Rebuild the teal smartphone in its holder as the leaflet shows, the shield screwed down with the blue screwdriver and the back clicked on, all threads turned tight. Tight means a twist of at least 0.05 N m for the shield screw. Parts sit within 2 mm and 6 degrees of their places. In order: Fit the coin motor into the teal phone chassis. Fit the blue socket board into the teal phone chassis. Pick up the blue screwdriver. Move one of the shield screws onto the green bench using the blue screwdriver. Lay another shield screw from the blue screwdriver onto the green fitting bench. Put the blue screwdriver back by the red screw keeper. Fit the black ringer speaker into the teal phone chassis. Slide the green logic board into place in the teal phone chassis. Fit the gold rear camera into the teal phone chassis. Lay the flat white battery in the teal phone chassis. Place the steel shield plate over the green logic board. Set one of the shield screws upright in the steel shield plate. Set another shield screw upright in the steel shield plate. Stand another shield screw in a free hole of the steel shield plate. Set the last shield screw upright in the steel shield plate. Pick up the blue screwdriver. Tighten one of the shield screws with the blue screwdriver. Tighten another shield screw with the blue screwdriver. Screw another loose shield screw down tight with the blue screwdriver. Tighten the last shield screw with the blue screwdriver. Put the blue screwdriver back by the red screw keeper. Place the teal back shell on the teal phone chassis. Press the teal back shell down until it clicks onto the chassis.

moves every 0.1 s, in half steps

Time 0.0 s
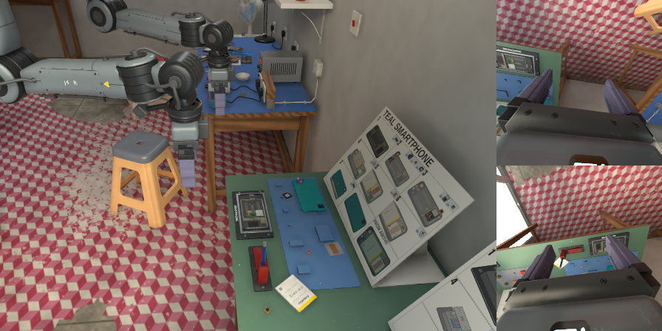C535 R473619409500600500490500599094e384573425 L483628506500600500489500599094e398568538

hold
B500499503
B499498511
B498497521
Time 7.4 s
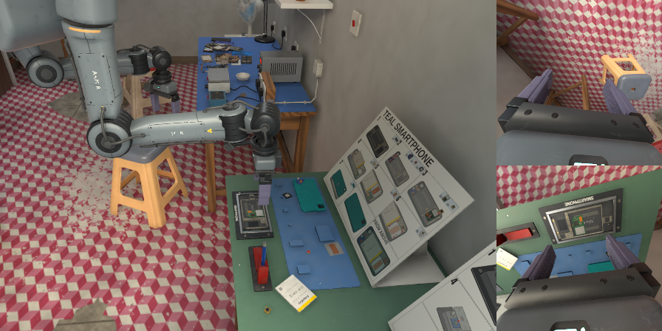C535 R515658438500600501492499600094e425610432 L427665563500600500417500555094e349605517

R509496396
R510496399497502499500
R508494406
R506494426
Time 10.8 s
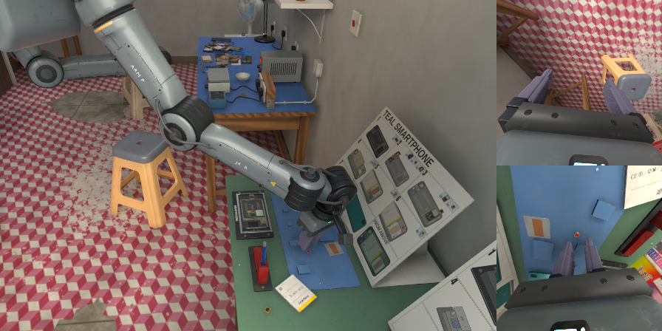C535 R544675410485598515417496444024e471596422 L427665563500600500417500555094e349605517

R504494499492544503500
R504496501487566505500
R504500499482582504500
R506500498482590504500
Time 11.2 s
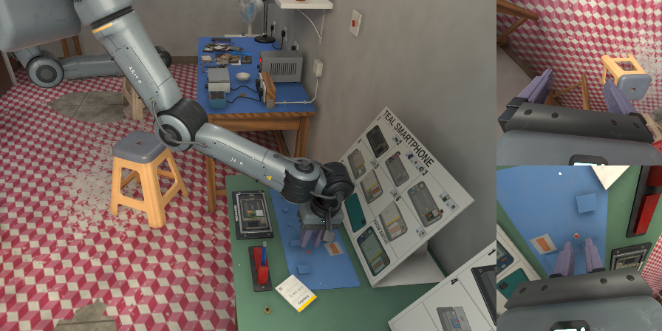C535 R545674409490599511401490495024e467599425 L427665563500600500417500555094e348605518

R506500498484592503500
R508500497485592501500
R508500497487592500500
R506502498487594500500
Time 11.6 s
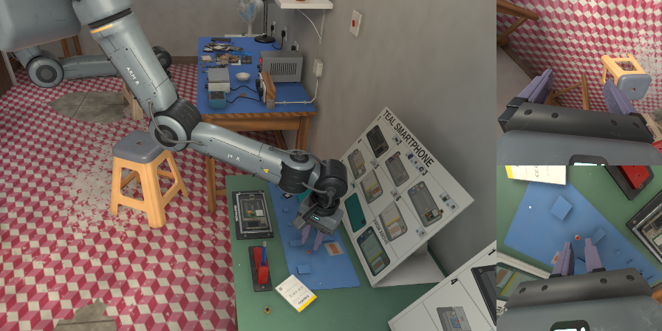C535 R546674409495600507423492563024e464601428 L427665563500600500417500555094e349605518

R506500498489594498500
R505500496490590497500
R503502497492584496500
R506506498493562498500
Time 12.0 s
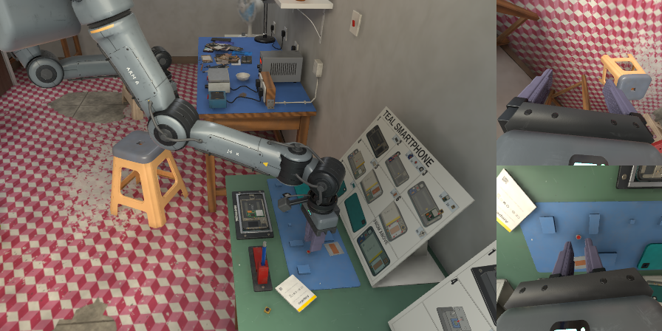C535 R547674408500600501478499598024e462602431 L427665563500600500417500555094e348605517

R504510499496538499500
R502506499497518499500
hold
hold
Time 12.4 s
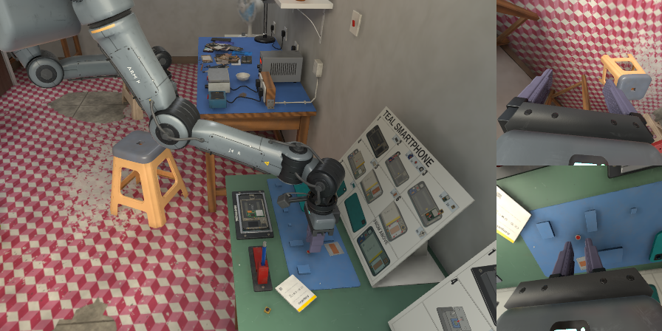C535 R548676408500600500490500600024e463602431 L427665563500600500417500555094e348605517

hold
R501512497
R499522498e513494506
R500522500
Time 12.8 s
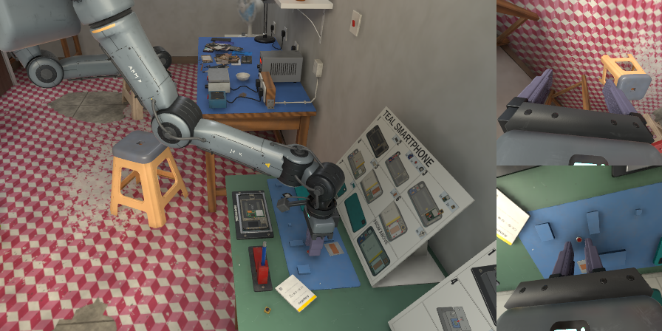C535 R548679408500600500490500600024e464601432 L427665563500600500417500555094e349605517

R501518504
R500516500
R500514500
R500510500
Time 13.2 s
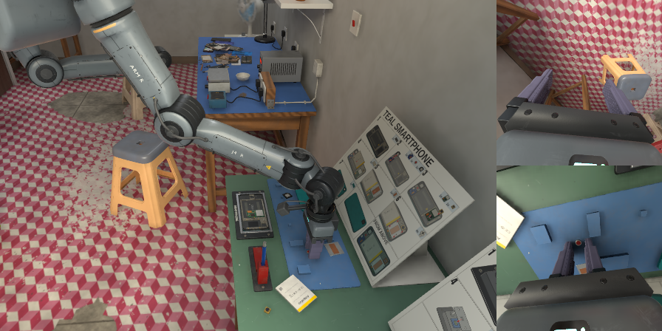C535 R548681408500600500490500599024e465601432 L427665563500600500417500555094e348605517

hold
hold
R500502500
R500498500
hold
R500498500
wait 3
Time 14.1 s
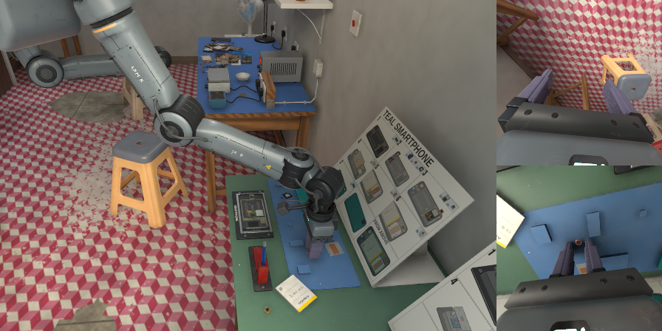C535 R548681408500600500490500599024e465601432 L427665563500600500417500555094e349605517

hold
hold
R500500500500500500497
R500500500500500500496
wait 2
R500500500500500500497
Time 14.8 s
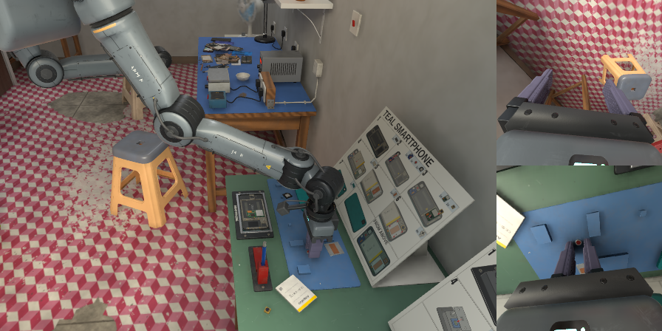C535 R548681408500600500490500599017e465601432 L427665563500600500417500555094e349605517

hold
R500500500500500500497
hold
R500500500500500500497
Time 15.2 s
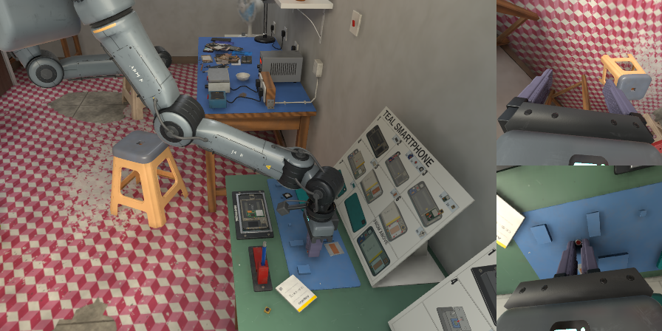C535 R548681408500600500490500599011e465601432 L427665563500600500417500555094e349605517

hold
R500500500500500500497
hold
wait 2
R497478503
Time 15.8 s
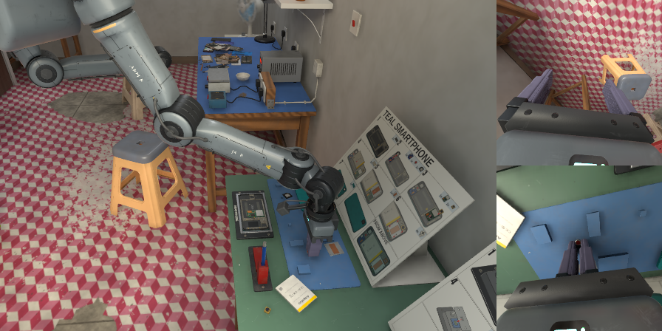C535 R548681408500600500490500599010e465601432 L427665563500600500417500555094e349605517

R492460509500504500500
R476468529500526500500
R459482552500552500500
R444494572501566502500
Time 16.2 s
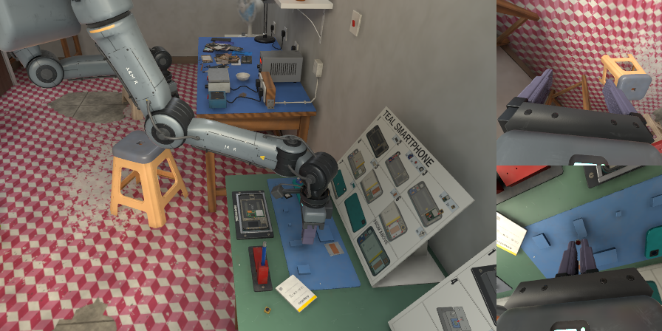C535 R543674414501600500510500599011e458604435 L427665563500600500417500555094e349605517

R438500578501570502509
R438500578500572500509
R438500578500574500500
R438502578501574502500
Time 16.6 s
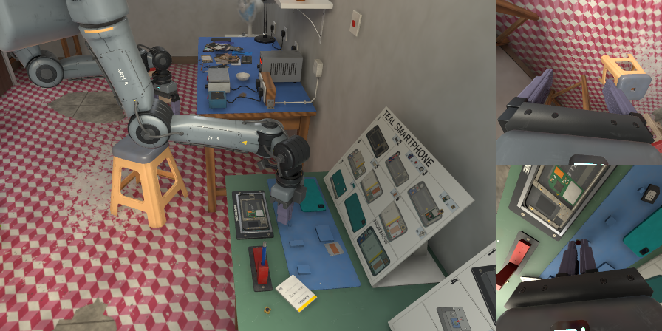C535 R529674432501600499562500579010e445608441 L427665563500600500417500555094e349605518

R439502580501572502500
R438500578500572500500
R439500576500570500500e465506508
R450502564501562502500e468504500
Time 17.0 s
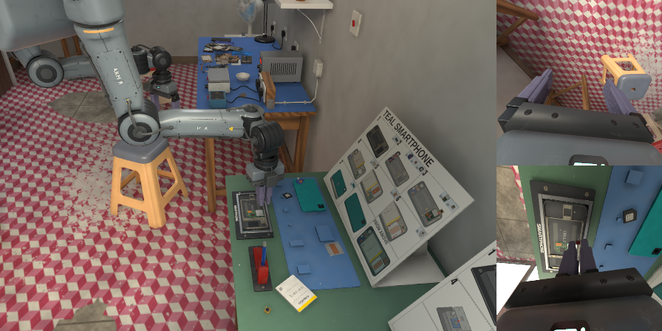C535 R516674449501600500594500534010e437609444 L427665563500600500417500555094e349605518

R463506546501552502500e474502505
R478514529500530500500e477500520
R489520517e481500530
R494514506e487498519
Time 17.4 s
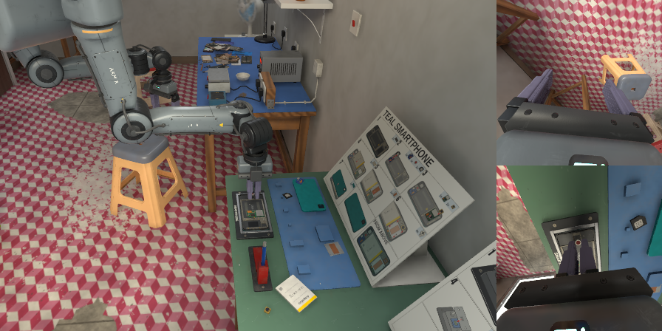C535 R510677457500600500599500511010e432609448 L427665563500600500417500555094e349605518

R498504501500500500500
hold
hold
hold
R500504500
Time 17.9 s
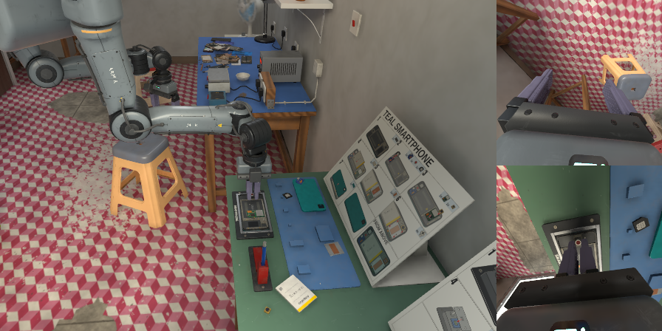C535 R510677457500600500599500511010e432609448 L427665563500600500417500555094e348605517

R500508500
R500508500
hold
R500500500
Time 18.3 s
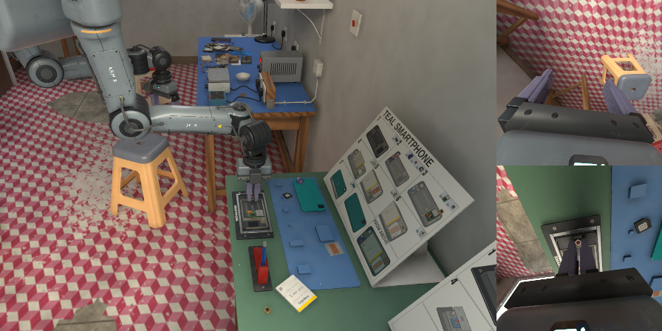C535 R510679457500600500599500511010e431608450 L427665563500600500417500555094e348605517

hold
hold
R500502500
R500504500
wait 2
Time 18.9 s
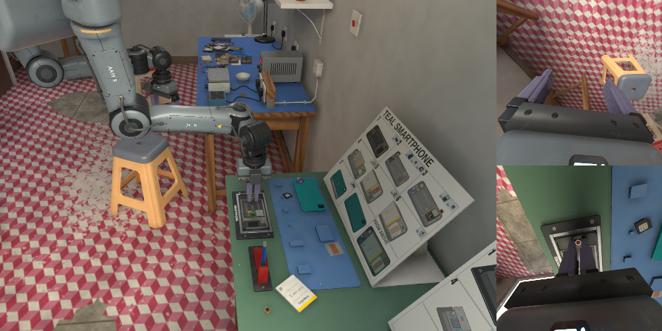C535 R510679457500600500599500511010e431608451 L427665563500600500417500555094e349605517

R500500500500500500510
R500500500500500500506
hold
hold
hold
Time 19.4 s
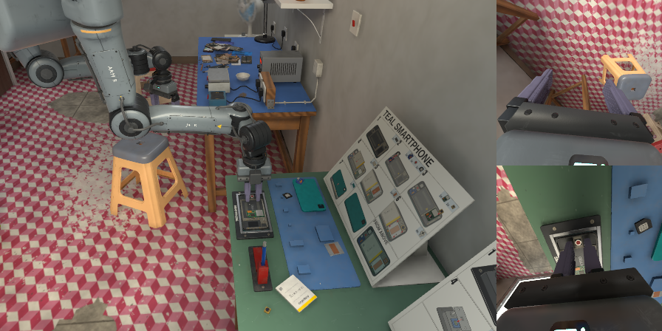C535 R510679457500600500599500511020e431608451 L427665563500600500417500555094e349605517

hold
hold
R502488499
R500480500e505506465
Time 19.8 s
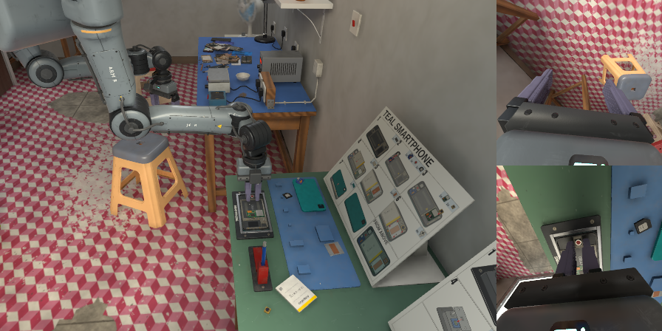C535 R510678457500600500599500511016e431608449 L427665563500600500417500555094e349605517

R499486498
R497496499
hold
hold
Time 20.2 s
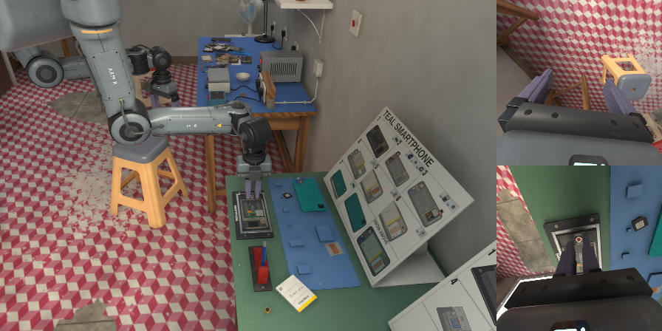C535 R509676457500600500599500511016e432609446 L427665563500600500417500555094e349605517

R501504502500500500497
R501506504502500499497
R499504504
hold
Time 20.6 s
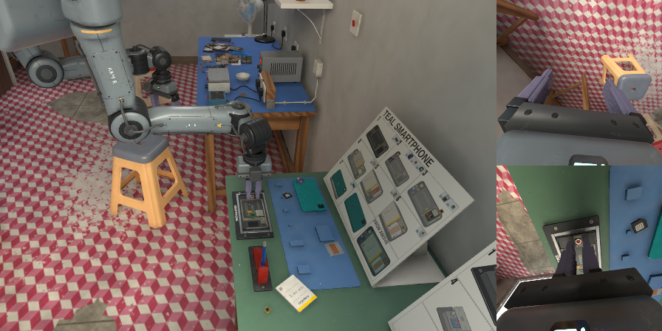C535 R510677458500600501599500511013e431609448 L427665563500600500417500555094e348605517

R499500498498500501497
R500502500
R500504500500500500497
R500508500
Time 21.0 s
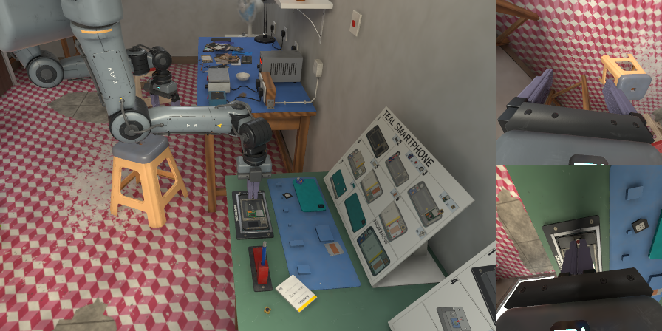C535 R510677458500600500599500511005e431609448 L427665563500600500417500555094e348605517

R500508500500500500497
R500508500
hold
hold
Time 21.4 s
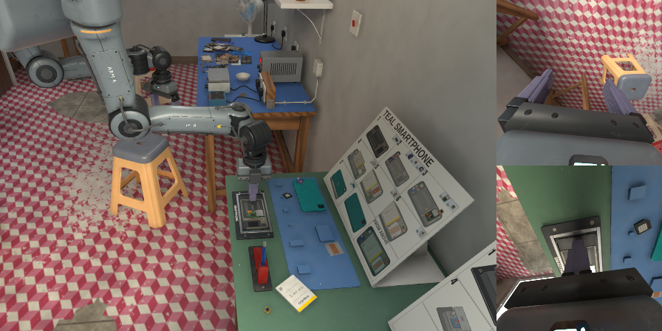C535 R510679458500600500599500511000e431608450 L427665563500600500417500555094e348605517

hold
R505482502
R513464508500496500518
R537470521497474497500
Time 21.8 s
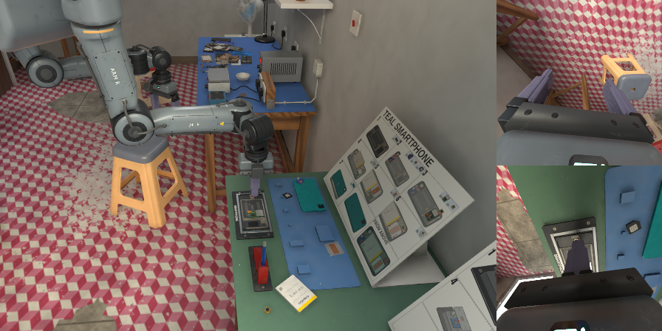C535 R512674459501600499599499515000e433609445 L427665563500600500417500555094e348605517

R561486536496452493500
R576494550495440491500
R583498552493438492500
R585498551491438492500
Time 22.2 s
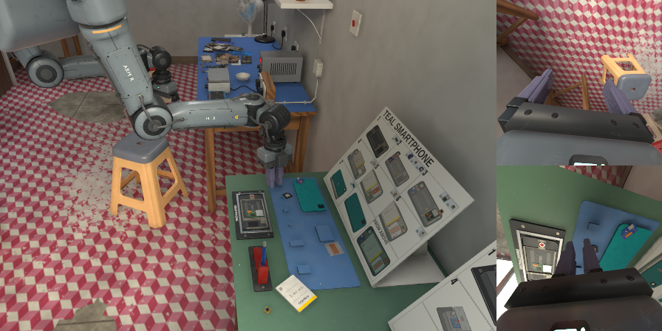C535 R529673469507600496582497556018e444607449 L427665563500600500417500555094e348605518

R587498551491438492500
R583498550491440492500
R573500547492446494500
R557500536492458494500
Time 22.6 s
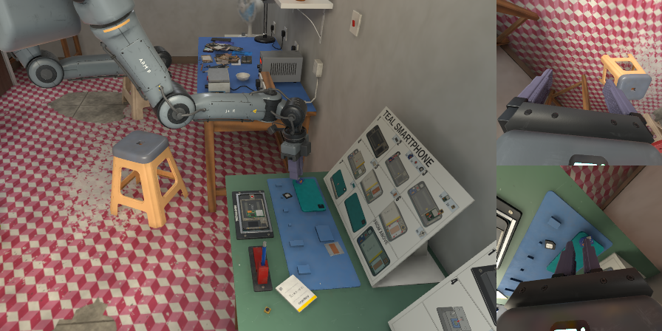C535 R546673480513599493551499586018e457602455 L427665563500600500417500555094e348605517

R540498524494472496500
R519500513499486498500
hold
R500500500500498500500
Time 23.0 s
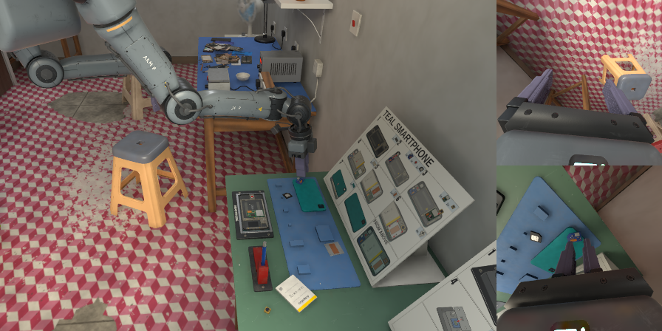C535 R550673482515599493543500590018e461600457 L427665563500600500417500555094e348605517

hold
R500500500
hold
hold
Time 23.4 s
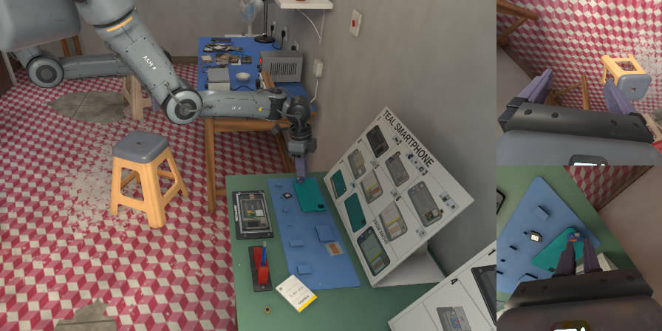C535 R550673482515599493542500591018e461600456 L427665563500600500417500555094e349605517

hold
R498512501500502500500
R497524499500504500500
R499526498
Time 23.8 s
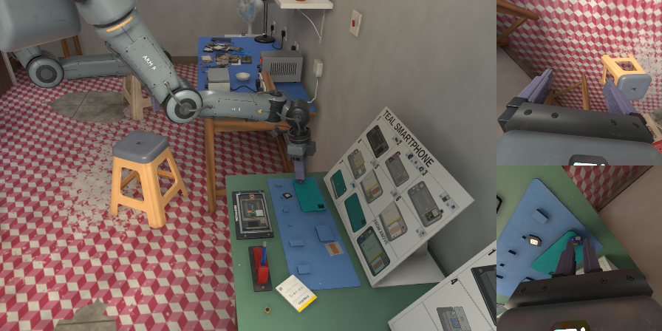C535 R550676482515599492544500590018e461600457 L427665563500600500417500555094e349605517

R502520499
R502512499
hold
hold
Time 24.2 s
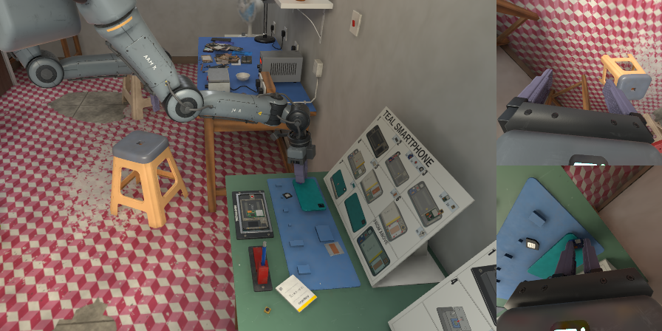C535 R550679482515599493544500590018e462599458 L427665563500600500417500555094e349605517

R500500500500500500497
R500500500500500500496
hold
hold
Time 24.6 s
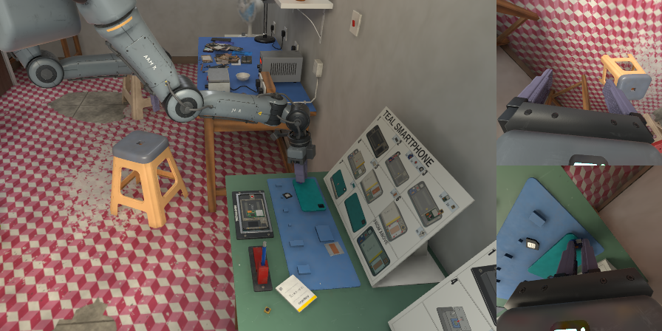C535 R550679482515599493544500590014e462599458 L427665563500600500417500555094e348605517

R500500500500500500497
hold
R500500500500500500497
hold
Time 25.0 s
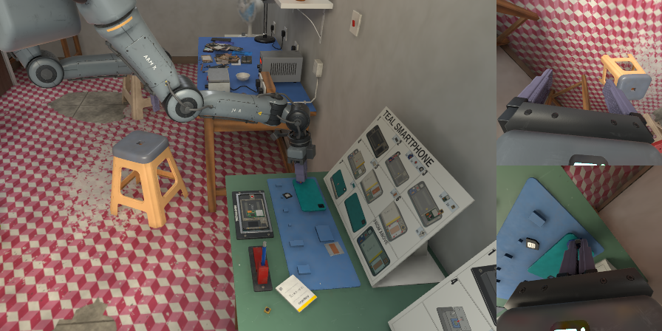C535 R550679482515599493544500590008e462599458 L427665563500600500417500555094e349605517

hold
hold
R494484496
R484472491500506500500
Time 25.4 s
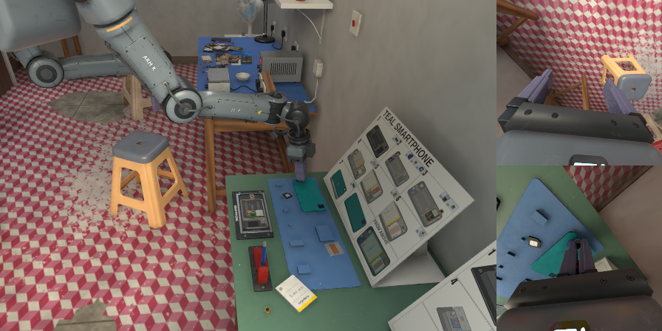C535 R549676481515599492544500590008e461600457 L427665563500600500417500555094e349605517

R459480478500526500500
R435492465501546502500
R420498458503554501500e451524462
R417500456503556501500
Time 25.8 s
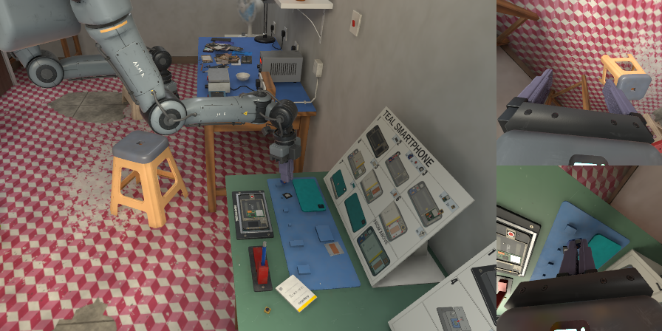C535 R534674473512599489572499570008e452605451 L427665563500600500417500555094e349605517

R416502453501556502500
R417502454499556503500
R417502456498556501500e472512431
R422502457498554501500e477508415
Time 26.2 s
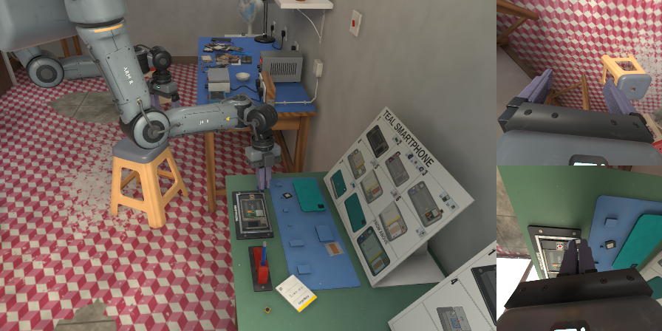C535 R516674464506599485594499534008e443608440 L427665563500600500417500555094e349605517

R433504459498548501500e482502424
R450506471498540501500e485498444
R467512484498522501500e481500477
R484516491e478502503
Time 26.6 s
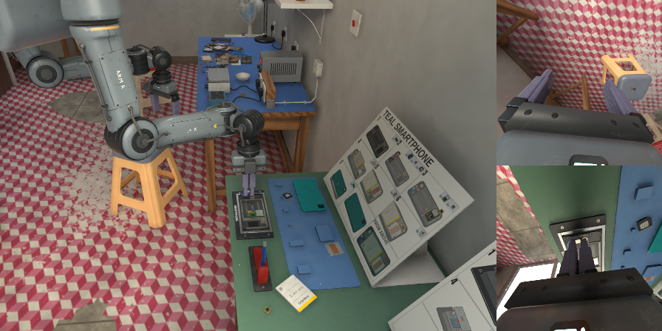C535 R506676458502599483599499511008e438609428 L427665563500600500417500555094e349605517

R493512498e484502510
Re495500504
R502500499500500500500
hold
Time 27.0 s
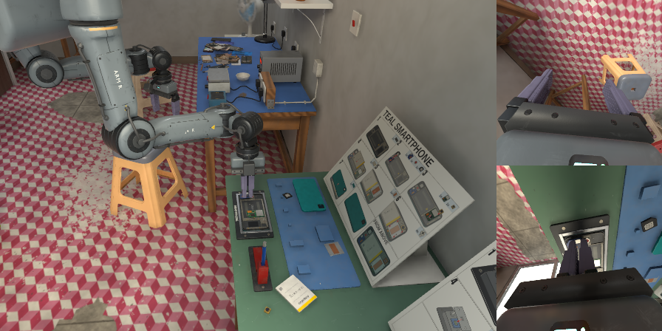C535 R506677458502599483599500511008e436609429 L427665563500600500417500555094e349605517

hold
R500504500
R498508501
R498508501
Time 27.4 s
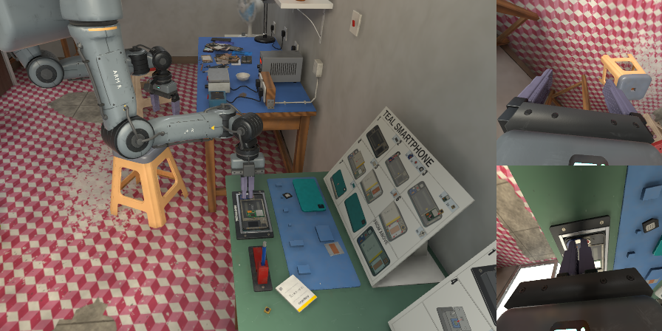C535 R506678458502599483599499511008e435609430 L427665563500600500417500555094e348605517

hold
hold
R500508500
R500510500
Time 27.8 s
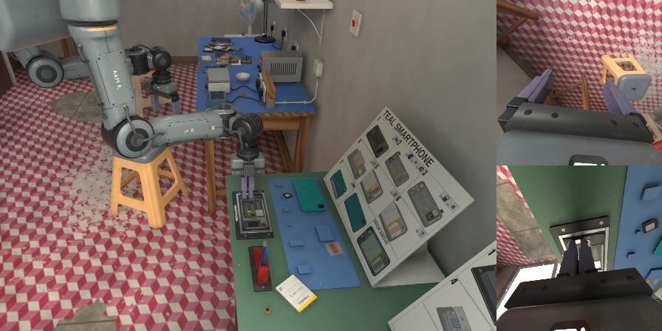C535 R506678458502599483599500511008e435609431 L427665563500600500417500555094e348605517

hold
R497510499
hold
hold
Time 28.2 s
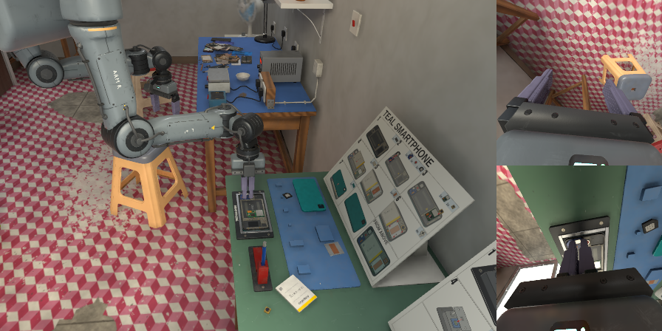C535 R506678458502599484599500511008e435609431 L427665563500600500417500555094e348605517

R497510499500500500507
hold
R497510499498500501500
hold
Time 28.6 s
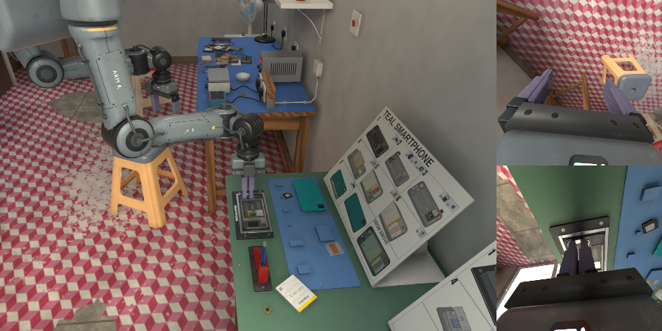C535 R506678458502599484599500511008e435609431 L427665563500600500417500555094e349605517

hold
hold
hold
hold
hold
